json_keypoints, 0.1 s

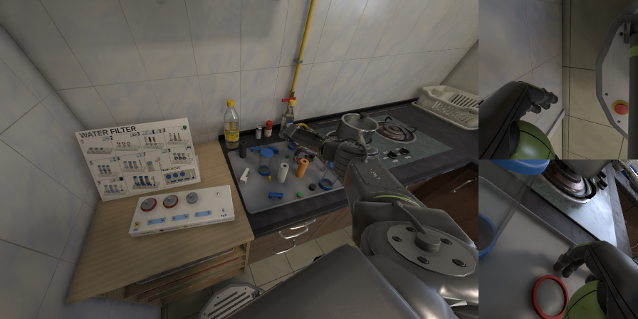R 494 -592 840, -4 -2 -100, -25 -97 3, 67, tips 15 6 124, 24 88 125, 6 88 126, -10 40 66, -22 39 59. L 28 256 487, -76 -24 -61, -39 -59 71, 96, tips 15 12 123, 21 -106 124, 4 -106 125, -13 -107 122, -28 -104 102. Base. Head -25 45. Camera 96 -36 1443, 64 -30 -71, -42 -91 0
{"right": {"points": [498.9, -590.0, 960.2, 504.6, -550.0, 839.1, 482.8, -634.4, 841.6], "thumb": [15.2, 5.6, 124.3], "index": [23.8, 87.8, 125.4], "middle": [6.2, 87.8, 125.7], "ring": [-10.1, 39.9, 66.0], "little": [-21.7, 39.4, 59.4]}, "left": {"points": [118.9, 284.9, 560.2, 5.5, 222.3, 528.7, 50.2, 290.4, 446.1], "thumb": [15.0, 12.1, 123.1], "index": [21.1, -105.7, 124.2], "middle": [4.0, -106.2, 125.3], "ring": [-12.5, -106.9, 121.5], "little": [-28.1, -104.4, 102.2]}, "base": [0.0, 0.0, 0.000], "head": [-0.436, 0.785]}

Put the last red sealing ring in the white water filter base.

{"right": {"points": [499.1, -590.0, 958.0, 504.9, -550.0, 836.9, 483.0, -634.5, 839.4], "thumb": [15.3, 5.4, 124.2], "index": [23.7, 88.0, 125.4], "middle": [6.2, 88.0, 125.7], "ring": [-10.0, 39.8, 66.0], "little": [-21.2, 39.5, 59.1]}, "left": {"points": [118.9, 285.0, 560.2, 5.5, 222.4, 528.6, 50.2, 290.5, 446.1]}, "base": [0.1, -0.1, 0.000], "head": [-0.434, 0.785]}
